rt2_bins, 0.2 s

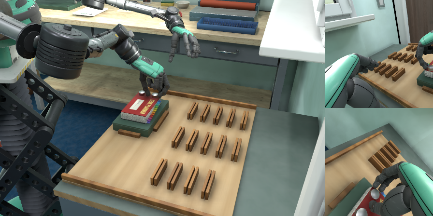R 469 -51 85, 3 -1 -100, 98 -17 3, 25, tips 15 27 125, 24 66 125, 6 66 125, -10 40 64, -21 38 56. L 573 129 137, -14 -61 -78, -55 71 -45, 96, tips 15 12 123, 21 -106 124, 4 -106 125, -13 -107 122, -28 -104 102. Base. Camera 446 -974 580, 5 86 -52, 100 -6 0

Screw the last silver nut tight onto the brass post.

0 128 127 127 128 127 179 189 128 128 128 128 128 128 128 128 128 128 128 128 128 129 128 128 128 128 128 128 128 0 128 128 128 128 128 128 128 128 128 128 128 128 128 128 128 128 128 128
